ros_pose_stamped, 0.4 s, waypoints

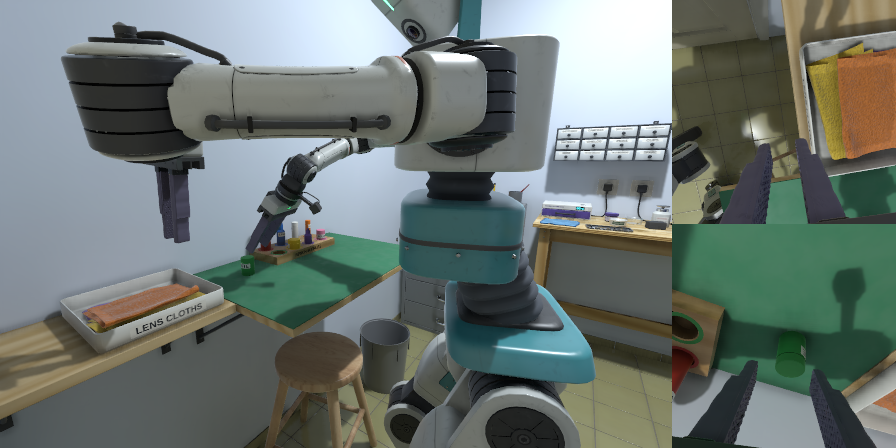R 554 -131 91, 57 -4 -82, 7 100 0, 55. L 514 193 202, 7 -2 -100, 94 -32 7, 25. Base. Camera 71 628 336, 31 -93 -21, -95 -31 -1
right_pose: {position: {x: 0.5539, y: -0.1307, z: 0.0907}, orientation: {x: 0.031, y: 0.954, z: -0.012, w: 0.298}}
right_gripper: {position: 0.0552}
left_pose: {position: {x: 0.5142, y: 0.1931, z: 0.2024}, orientation: {x: 0.813, y: 0.581, z: 0.020, w: 0.029}}
left_gripper: {position: 0.0253}
base: {forward: 0.0000, left: 0.0000, turn_left: 0.000}

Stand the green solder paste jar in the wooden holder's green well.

right_pose: {position: {x: 0.5913, y: -0.1254, z: 0.0383}, orientation: {x: 0.026, y: 0.953, z: -0.008, w: 0.301}}
left_pose: {position: {x: 0.5142, y: 0.1929, z: 0.2024}, orientation: {x: 0.813, y: 0.581, z: 0.020, w: 0.029}}
